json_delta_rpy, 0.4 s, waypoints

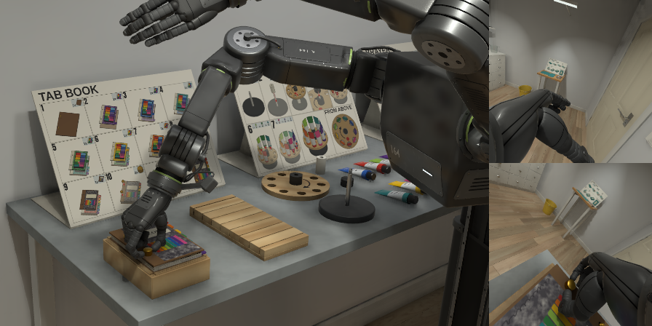R 613 -44 60, -1 -1 -100, 85 53 -1, 9, tips 14 25 91, 15 55 92, 5 37 62, -9 34 55, -18 33 49. L 628 48 490, 66 -54 -53, -63 -77 0, 81, tips 13 10 103, 18 -89 104, 3 -90 105, -11 -90 102, -24 -88 86. Base. Camera 791 1031 643, -29 -89 -35, -95 30 4

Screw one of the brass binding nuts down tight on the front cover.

{"right": {"position": {"x": 1.0, "y": -0.3, "z": 0.2}, "rotation": {"roll": 0.3, "pitch": -0.2, "yaw": -10.4}, "grip": 0.07, "thumb": {"thumb_x": 0.5, "thumb_y": 4.4, "thumb_z": -2.3}, "index": {"index_x": 1.0, "index_y": -5.7, "index_z": -2.6}, "middle": {"middle_x": 0.1, "middle_y": 0.0, "middle_z": -0.6}, "ring": {"ring_x": -0.2, "ring_y": 0.3, "ring_z": 0.6}, "little": {"little_x": 0.2, "little_y": 0.1, "little_z": 0.5}}, "left": {"position": {"x": 0.1, "y": 0.2, "z": -0.1}}, "base": {"forward": -0.1, "left": 0.1, "turn_left": 0.0}}
